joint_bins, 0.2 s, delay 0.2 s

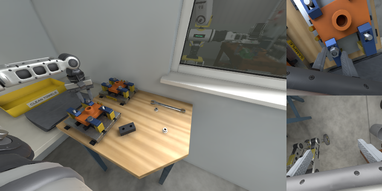R joints 117 100 -94 124 -81 111 -150, 269 -419 206, 0 0 -100, -7 -100 0, 110. L joints 28 92 -30 99 91 -88 -120, 354 499 111, 0 0 -100, -79 61 0, 34. Torso joints 429. Base. Camera 118 37 455, 71 34 -61, 43 -90 0

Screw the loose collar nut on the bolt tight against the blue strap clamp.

128 128 128 128 128 128 128 255 127 129 128 129 128 129 213 79 128 128 128 128
